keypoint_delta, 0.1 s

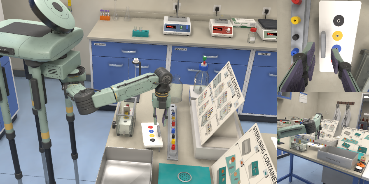R 131 896 1306, 0 100 0, -100 0 -7, 30. Base. Camera 1026, 1 49 87, 100 -3 0

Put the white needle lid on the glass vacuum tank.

R499522500 B500500500
